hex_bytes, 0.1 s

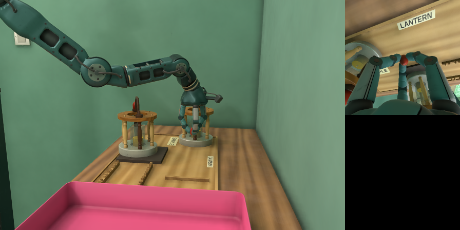R 77 283 1089, 1 100 1, -82 1 -57, 13, tips 0 -12 151, 15 9 152, -12 7 151. Base. Camera 387, 0 21 98, 100 -1 0

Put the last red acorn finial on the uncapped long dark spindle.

7CE8C97368007FE7F5E808008137ED7E67F37DF81A7F37E0800800800
